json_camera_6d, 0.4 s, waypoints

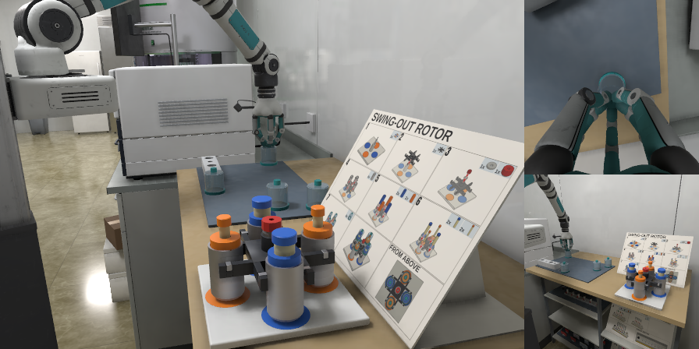R 19 -109 1400, 3 96 27, 86 -16 48, 13, tips 0 -13 146, 12 -4 146, 9 11 146, -9 13 146, -15 -4 147. Base. Camera 376, -3 -96 -27
{"arm": {"position": [0.019, -0.109, 1.400], "rotation": [-0.504, -0.219, 0.836, 0.863, -0.160, 0.479], "gripper": 0.013, "thumb": [0.000, -0.013, 0.146], "index": [0.012, -0.004, 0.146], "middle": [0.009, 0.011, 0.146], "ring": [-0.009, 0.013, 0.146], "little": [-0.015, -0.004, 0.147]}, "base": [0.000, 0.000, 0.000]}

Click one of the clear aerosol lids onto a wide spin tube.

{"arm": {"position": [0.020, -0.120, 1.304], "rotation": [-0.503, -0.219, 0.836, 0.864, -0.158, 0.478], "gripper": 0.000, "thumb": [0.000, -0.001, 0.140], "index": [-0.002, 0.001, 0.137], "middle": [-0.001, -0.002, 0.137], "ring": [0.001, -0.003, 0.137], "little": [0.004, 0.001, 0.135]}, "base": [0.000, 0.000, 0.000]}
